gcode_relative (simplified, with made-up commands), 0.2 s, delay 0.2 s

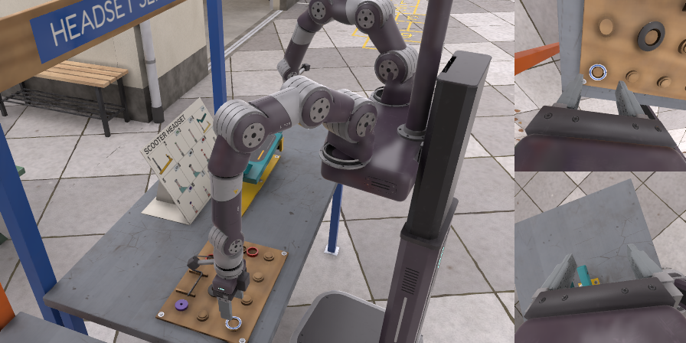R 456 -370 212, 2 -55 -84, -100 -3 -1, 94. L 205 505 82, 0 -2 -100, 17 -98 2, 60. Base. Camera -264 1145 1008, 43 -71 -55, -86 -51 -1

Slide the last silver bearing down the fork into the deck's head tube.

T1 G91 G1 X-2.0 Y-0.5 Z0.4
T2 G91 G1 X0.1 Y0.7 Z-6.5 A0.0 B0.0 C0.0 S58.5
